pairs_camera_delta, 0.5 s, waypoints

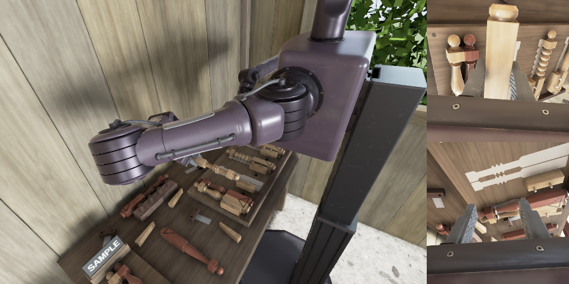R 106 -8 953, -18 95 25, 72 31 -63, 54. L -70 77 878, 32 45 83, 46 -84 28, 29. Base. Camera 1546, -6 -81 -59

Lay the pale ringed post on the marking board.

R: position x=-45 y=-17 z=-17 rotation rx=-20.9 ry=+42.6 rz=+13.2 | L: position x=+52 y=-68 z=+51 rotation rx=+12.6 ry=+4.2 rz=-7.1 grip=-29 | base forward=+0 left=+0 turn_left=+0.0
